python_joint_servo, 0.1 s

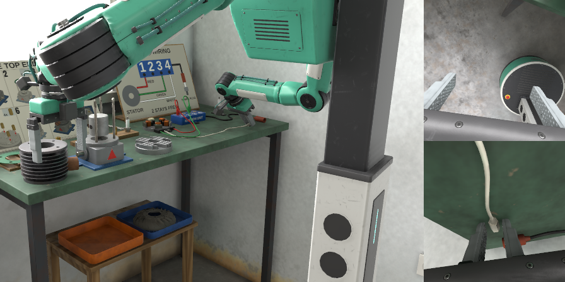R joints 10 24 0 79 -14 -97 99, 491 -573 18, -17 -59 -79, 96 -28 0, 24. L joints 1 67 -20 119 61 -86 34, 408 422 149, 0 0 -100, 0 -100 0, 110. Torso joints 845. Base. Camera -439 1086 473, 53 -80 -27, -83 -56 3
right.servo_j([0.180, 0.416, 0.007, 1.381, -0.245, -1.697, 1.729])
right.gripper.move(0.024)
left.servo_j([0.014, 1.171, -0.342, 2.081, 1.066, -1.503, 0.601])
left.gripper.move(0.110)
torso.move(0.845)
base.move(0.000, 0.000, 0.000)

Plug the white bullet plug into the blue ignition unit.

right.servo_j([0.178, 0.418, 0.010, 1.373, -0.243, -1.685, 1.728])
left.servo_j([0.015, 1.170, -0.342, 2.081, 1.065, -1.504, 0.601])
